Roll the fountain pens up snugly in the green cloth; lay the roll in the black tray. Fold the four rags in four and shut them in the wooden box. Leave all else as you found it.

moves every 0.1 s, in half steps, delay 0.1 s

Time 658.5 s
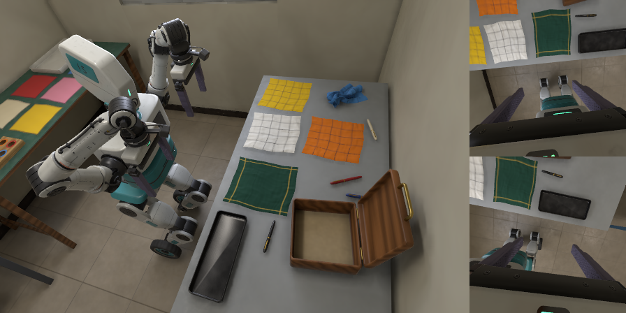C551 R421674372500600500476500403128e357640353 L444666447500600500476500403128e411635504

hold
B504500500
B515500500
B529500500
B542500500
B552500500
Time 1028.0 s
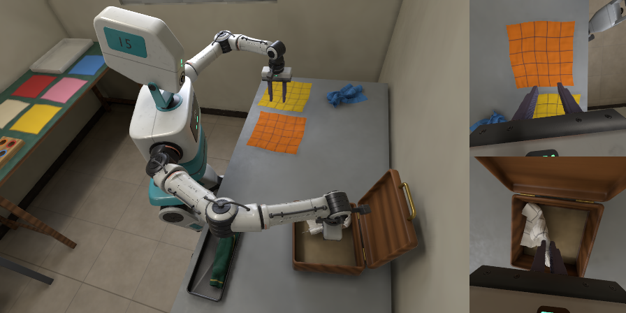C551 R549739351502599517488517402010e473670333 L521732515500600500403500525051e464674562

R494440519491500502500
R494440519491500502500
R493442521492500500500e501462515
R493444523492500500500
R492446527493500503500
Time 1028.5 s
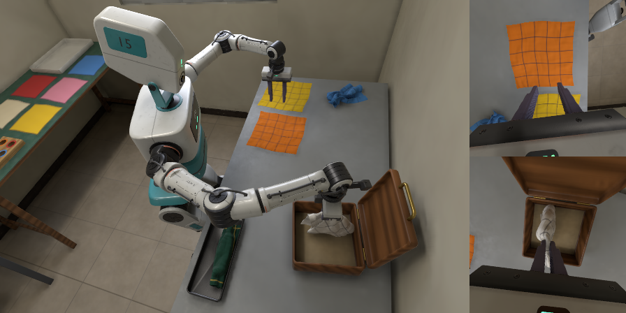C551 R548723357501600508489508401010e473661337 L521732515500600500403500525051e464674562

R491450531495502503500
R490450537496502501500
R487450540498502500500
R487450544498504500500
R486452548498504502500
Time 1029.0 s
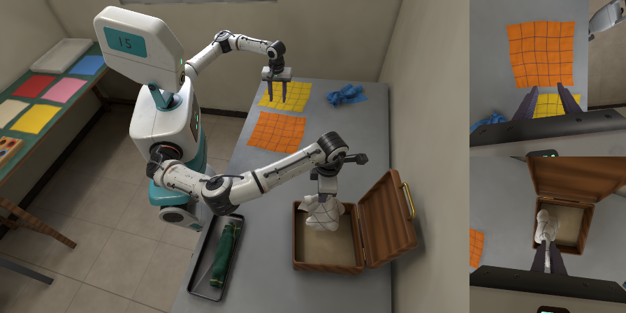C551 R545708366501600503487503401010e474654341 L521732515500600500403500525051e464674562

R485456550498502502500
R485464552498502502500e501472525
R485474552498502500500
R486482554498502500500
R488490555500504502500
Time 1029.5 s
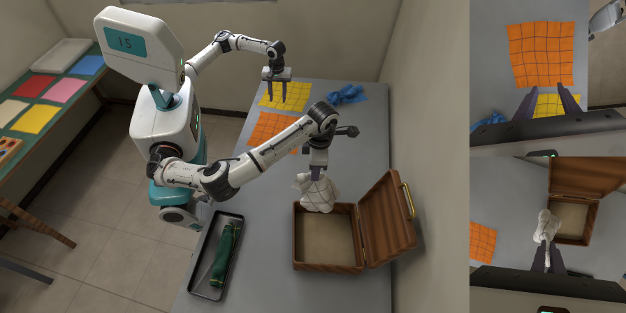C551 R540697380500600501484501401010e474647347 L521732515500600500403500525051e464674563

R488498555500504502500
R488502557500504500500
R488502559
R489502559502504500500e507488526
R491502560
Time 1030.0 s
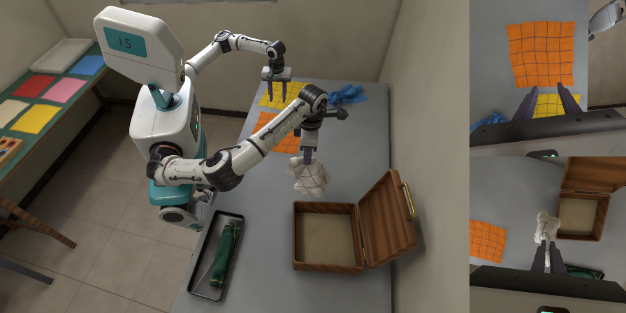C551 R537696395500600500481500402010e477645353 L521732515500600500403500525051e464674563

R490502555500504500500
R491504553
R494504550500502500500
R494504546
R496504540502502500500
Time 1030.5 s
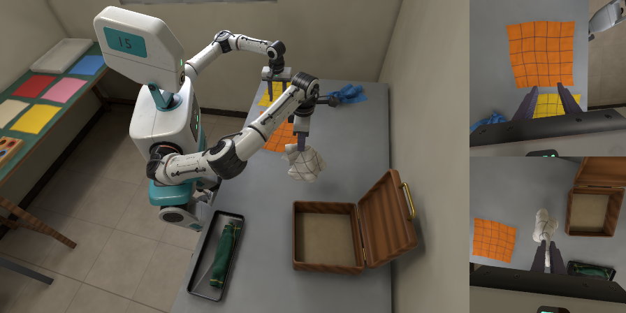C551 R534697410500600500478500403010e479643361 L521732515500600500403500525051e464674562

R494504536
R495504532500502498500
R496504528
R497502522500502500500e501492516
R499502516
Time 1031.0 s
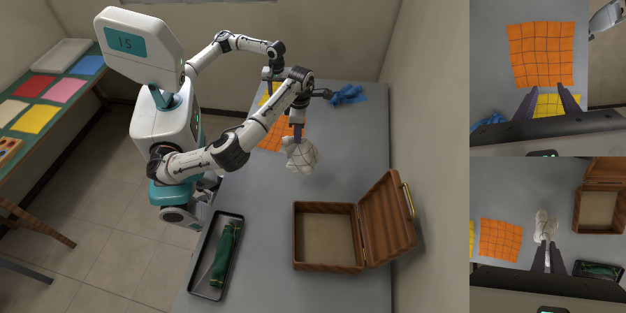C551 R532698420500600500476500403010e481643366 L521732515500600500403500525051e464674562

hold
hold
R500500500
hold
hold
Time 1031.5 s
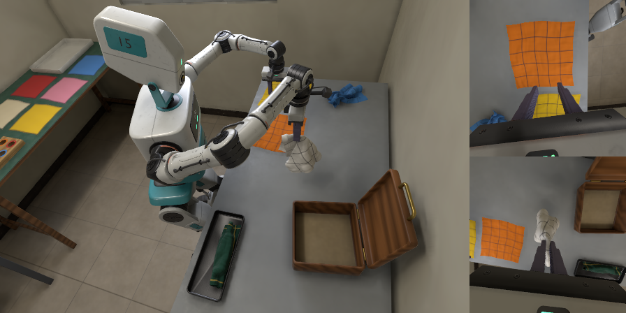C551 R532699422500600500475500403010e481642368 L521732515500600500403500525051e464674563

hold
hold
hold
hold
hold
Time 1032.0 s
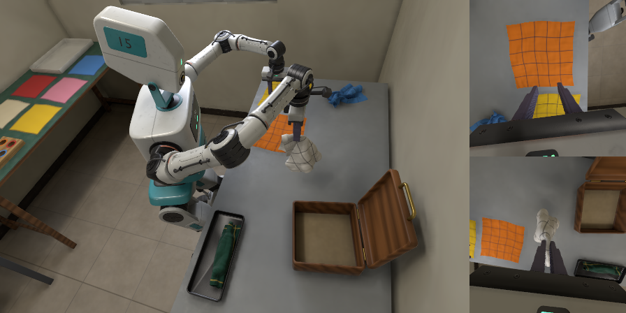C551 R532699422500600500475500403010e481642368 L521732515500600500403500525051e464674563

hold
hold
hold
hold
hold
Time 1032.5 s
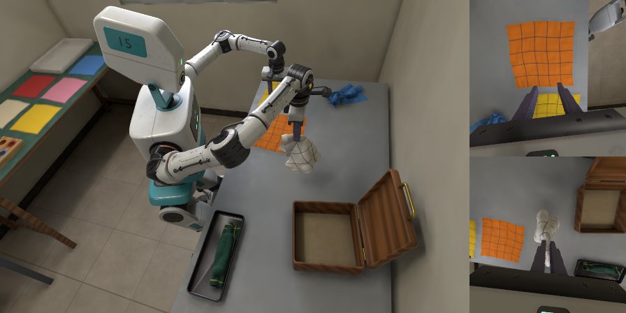C551 R532699422500600500475500403010e481642368 L521732515500600500403500525051e464674563

hold
hold
hold
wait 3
R504506499
R511510498
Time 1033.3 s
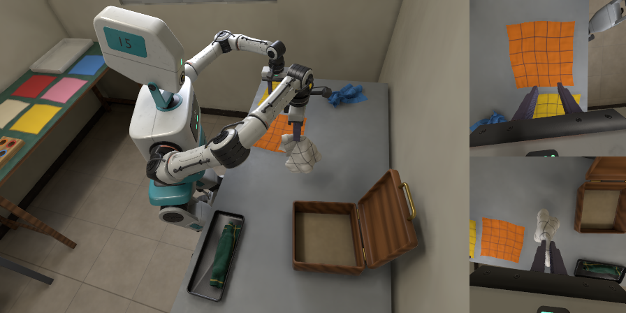C551 R532699422500600500475500403010e481642368 L521732515500600500403500525051e464674563

R515516499
R516518499
R516522501
R514526501
R510532500
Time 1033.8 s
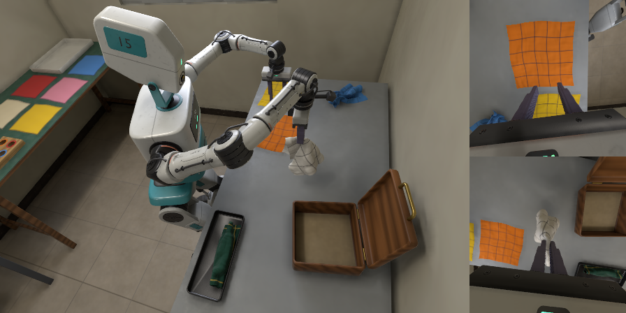C551 R536703422500600500475500403010e483645369 L521732515500600500403500525051e464674563

R502536500
R491538504
R480540506
R470542506e496504481
R465542509e495500483
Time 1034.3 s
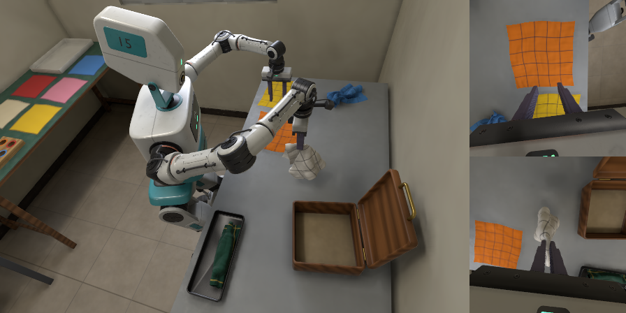C551 R535713423500600500475500403010e484649367 L521732515500600500403500525051e464674563

R463540511
R461538510
R461536510
R461532512
R459532512
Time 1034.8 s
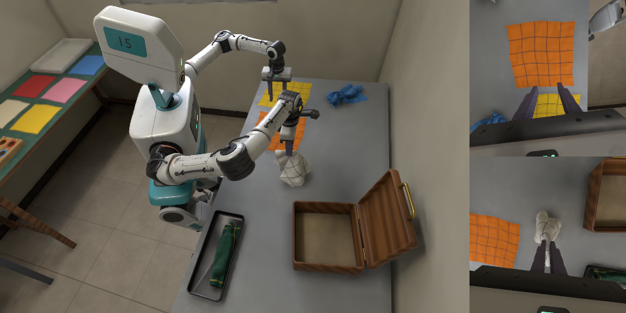C551 R525724425500600500475500403010e484650362 L521732515500600500403500525051e464674563

R459532512
R461534512
R461536510e500500500
R461536510
R461536510
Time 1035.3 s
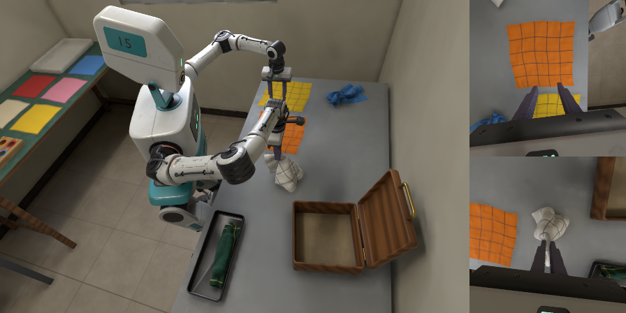C551 R514734428500600500475500403010e483651361 L521732515500600500403500525051e464674563

R463536511
R463536511
R463536511
R463536511
R461536510
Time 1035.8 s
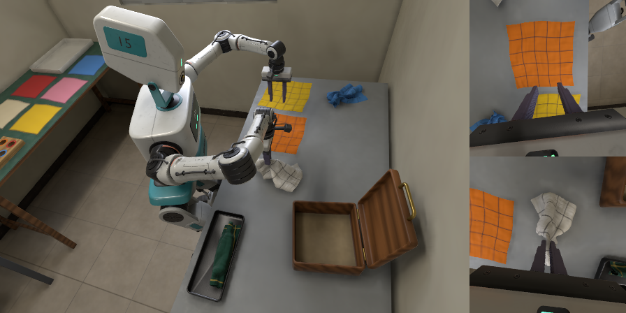C551 R503744431500600500475500403010e485653362 L521732515500600500403500525051e464674563

R461536512
R463534511e506502518
R463532509
R465528509
R469528510
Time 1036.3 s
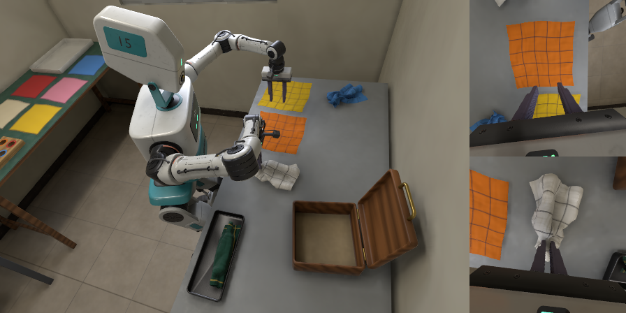C551 R492753433500600500475500403010e487654365 L521732515500600500403500525051e464674563

R474524509
R476520507
R478516506
R483514505
R487512503
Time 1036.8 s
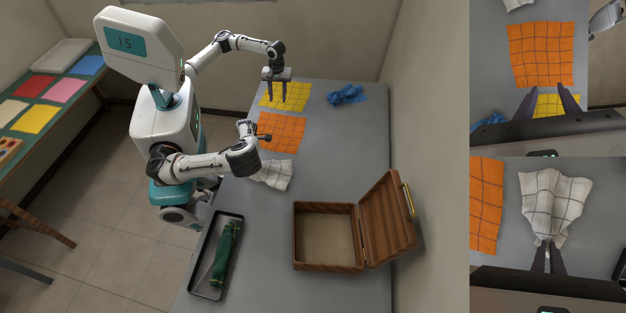C551 R485759435500600500475500403010e488656369 L521732515500600500403500525051e464674563

R489510502
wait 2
R500500500
hold
R500500500500500500512
hold
R500498500500500500522
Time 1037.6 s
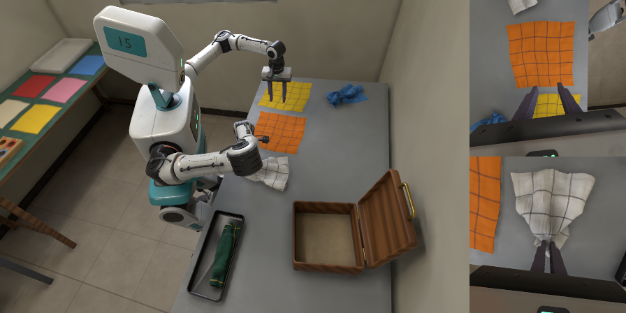C551 R483761436500600500475500403010e489657370 L521732515500600500403500525051e464674563

hold
R500496500500500500524
R500496500
R500494500
R500488500
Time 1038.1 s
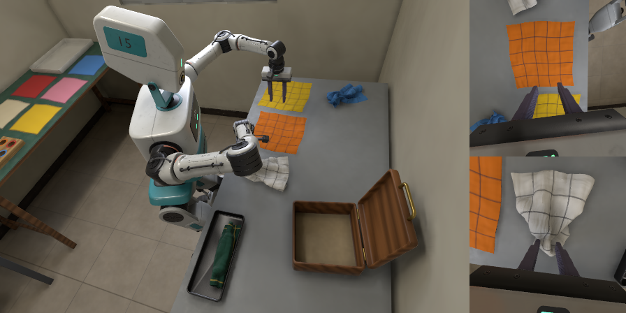C551 R483761436500600500475500403040e489657370 L521732515500600500403500525051e464674563

R500480500
R500474500
R500470500500500500504
R500464500e489476496
R500458500500498500506
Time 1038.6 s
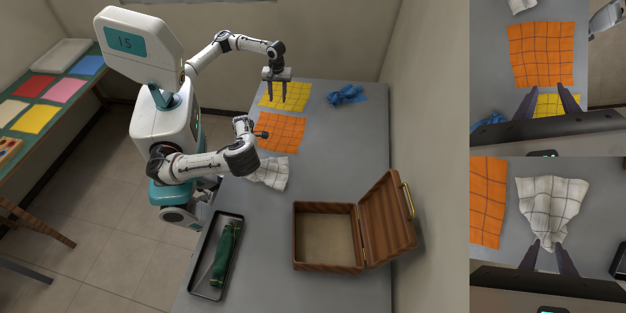C551 R483754436500600500475500403042e487654368 L521732515500600500403500525051e464674563

R502464500500492500500
R502474500500484500500
R502478500500476500500
R503478497500472500500
R503480495500472500500
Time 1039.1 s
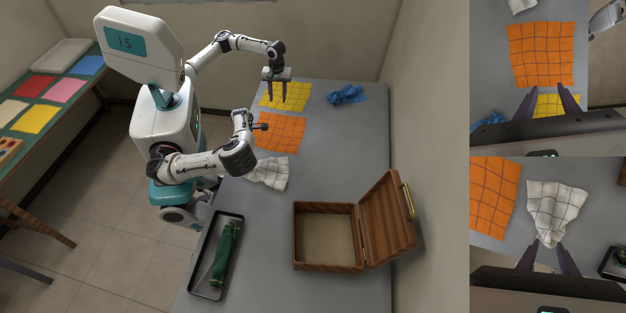C551 R483745436500600500490500401046e485650366 L521732515500600500403500525051e464674563

R503480495500472500503
R505482495498472500500
R506482493498472500504 L498500498
R506484491500472502500 L498500491
R508484490500472502500 L499500484
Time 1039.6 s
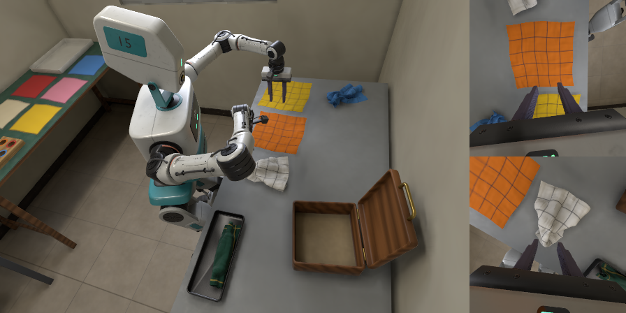C551 R484740434500600500517500401050e484650363 L521732515500600500403500525051e464674563

R509486488500472500500e491494486 L497500475
R509486488500472500500e491496486 L497498467
R509486486500472500500 L495498458
R511488486500472500503 L494498450500500500503
R514490484500472500500 L494500443
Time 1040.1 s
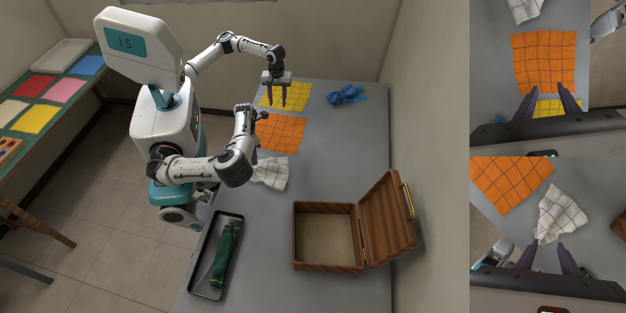C551 R487736431500600500543500410050e482650358 L520732506500600500403500525051e467674559

R514490483500472500504 L492500439
R516490483500474500500 L492500439
R516492481498472500505 L492498439
R514492481498472500500 L492498439e524492462
R515492479500472500500 L493500437e522490462
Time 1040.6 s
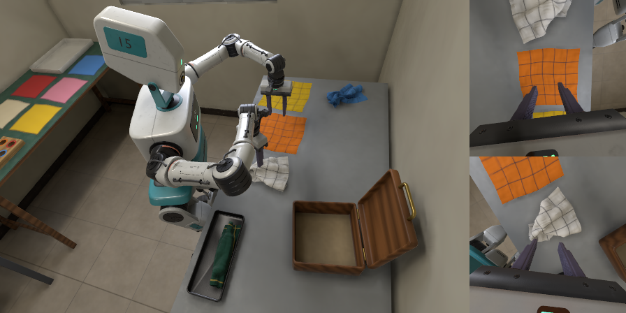C551 R491733426500600500565500424055e481653353 L519732489500600500403500525054e474673550

R517494477500472498500 L493498437e523492458
R519496477500472498500 L494498440500500500503e521496459
R520496476500472500503 L494498440e519496459
R522496474500472500500 L493500437498500500505e520496453
R522496474500472500500 L493500437
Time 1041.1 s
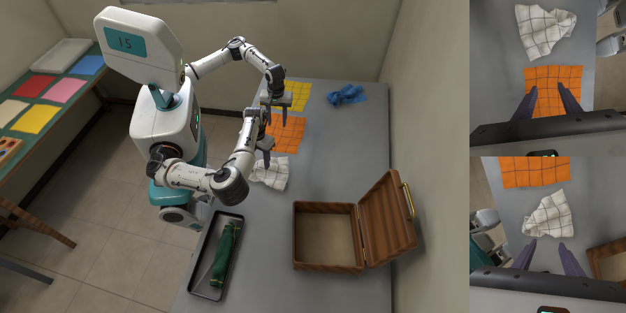C551 R496732420500600500583500445058e479655347 L517732472500600500403500525054e481671539

R520498474498472500500 L492498439
R520498474498474500500 L494498443
R520498476500476500500 L495500448
R519498477500480500500 L495500456
R516500481500484500503 L495500464
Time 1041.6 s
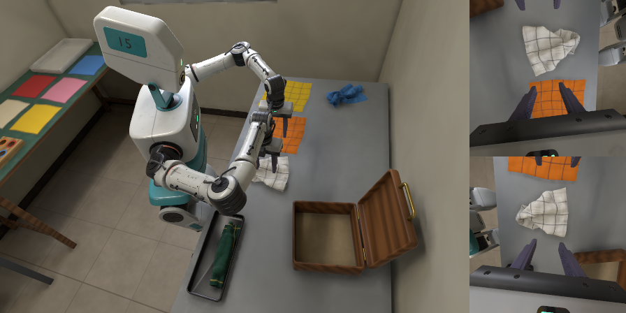C551 R502731413500600500594500467058e477658342 L516731456500600500403500525059e485671526

R511500486500488500500 L498498473
R508500490500492500500 L498498481
L498500489
hold
hold
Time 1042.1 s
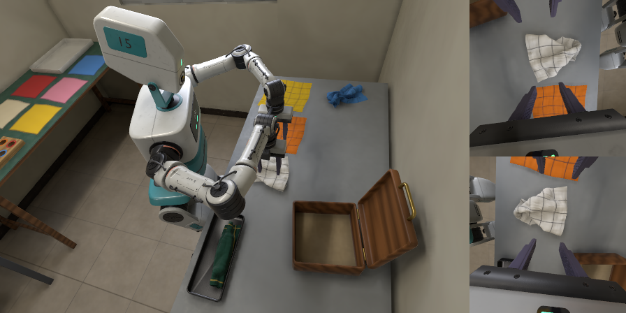C551 R505731410500600500597500475061e476660340 L515731451500600500403500525059e487671520

hold
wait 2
R507520506500498500496e507500508 L502518498500498500497
R516542514500496500490 L507540497500494500492
R523562519500496500500 L509562496500490500500
R528574522500496500484 L512576492500488500495e504528493
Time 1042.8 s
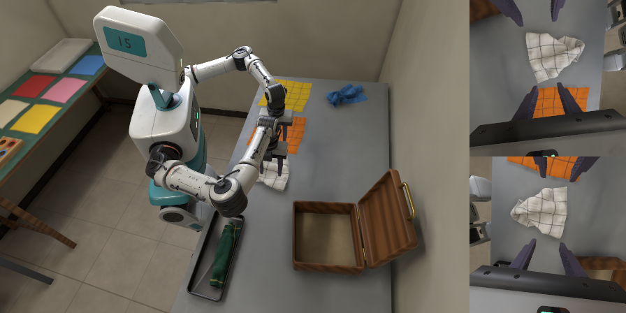C551 R507737412500600500597500476061e478661342 L516737451500600500402500522051e487673520

R530578525500496498500 L512580492500488500500e505534487
R528578524500496498497 L512578492500488500497e504540489
R524566521 L509566494500490500500e502534490
R517550514500498498500 L507550497500492498500
R509536508 L502538498
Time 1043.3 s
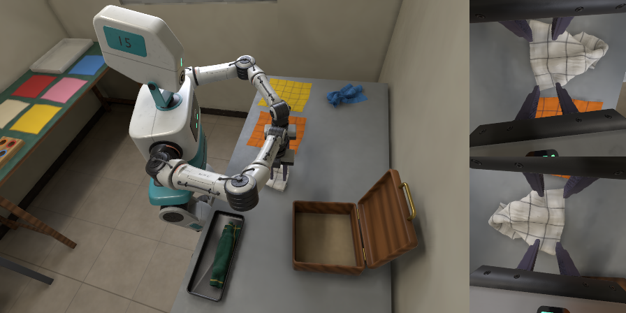C551 R514757418500600500598500480042e485670351 L519757449499600500401499512042e488682517

R503528503 L502528498
R500526500 L500524500
R500524500e503504505 L500522500
R500518500 L500518500
R500512500 L500514500
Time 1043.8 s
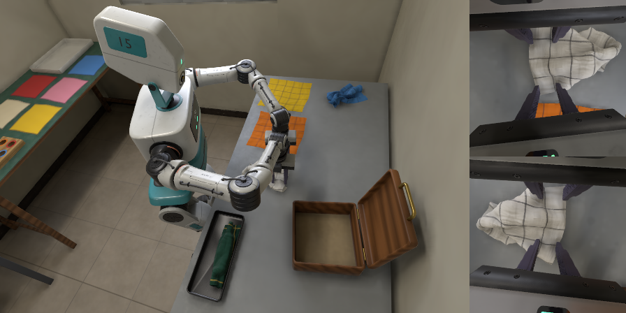C551 R514765419500600500598500480042e487674353 L519765449500600500401500510042e488687516

R500510498 L500510500
R500506498 L500506500
hold
R500506500500500500494 L500504500500500500493
hold
R500506498500500500494
L500504500500500500504
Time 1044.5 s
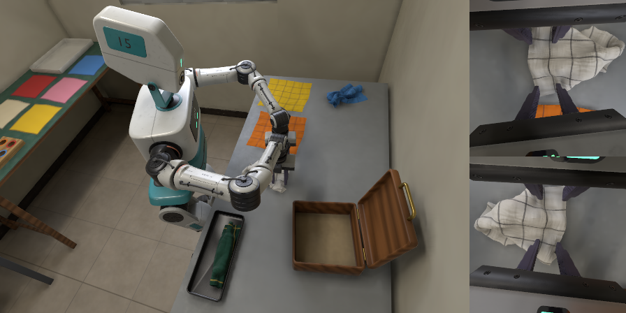C551 R515766419500600500598500480042e487675353 L519766449500600500401500510042e488688516

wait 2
R500506500500500500497
hold
R500506498500500500490
R500506498500500500490
R500506498500500500490
R500506498498500500509 L500504500500500502497
hold
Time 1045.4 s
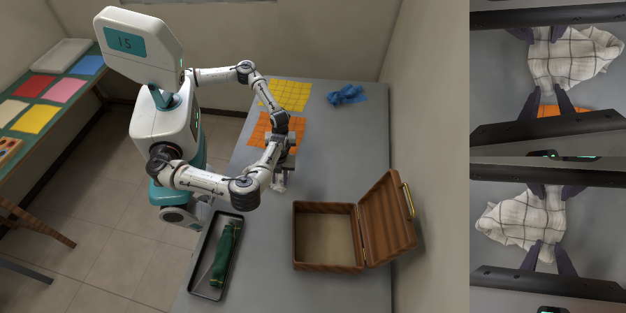C551 R514766419500600501598501480028e487675353 L519766448500600500401500510036e488688516

hold
R498506500 L500504500500500500496
hold
R498506500500500500494 L500504502500500500497
hold
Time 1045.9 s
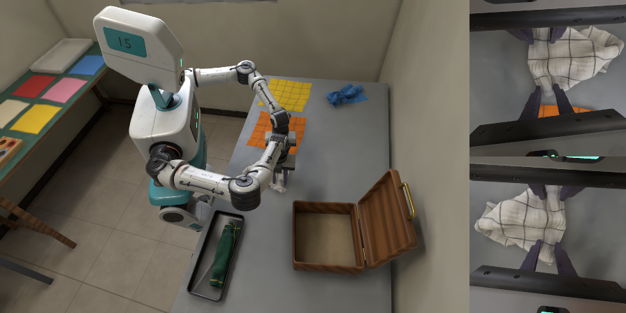C551 R515766419500600500598500480035e487675353 L519766448500600500401500511033e488688516

hold
hold
hold
hold
R500506498500500500494 L502504502502500500494
hold
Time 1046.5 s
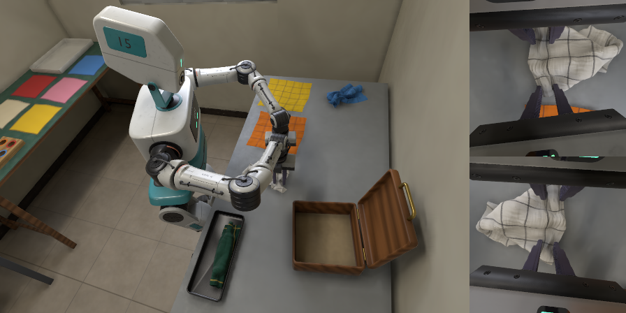C551 R515766419500600500598500480029e487675353 L519766448500600499401500511030e488688516

hold
hold
hold
hold
R500506498500500500494 L500504502500500500494
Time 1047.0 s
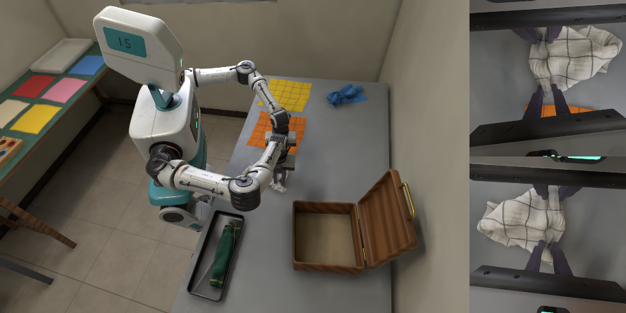C551 R515766419500600500598500480023e487675353 L519766448500600500401500511024e488688516

hold
hold
hold
R500506498500500500497
hold
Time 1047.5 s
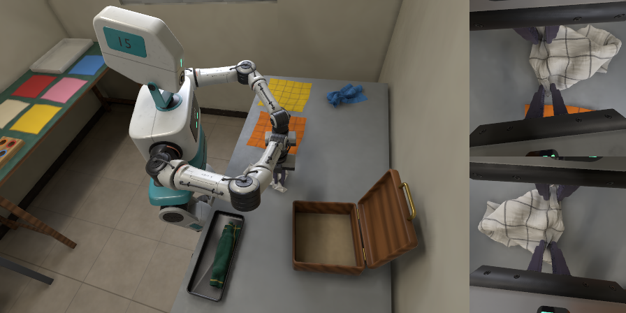C551 R515766419500600500598500480018e487675353 L519766448500600500401500511018e488688516

hold
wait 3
R500506498498500500503
hold
hold
hold
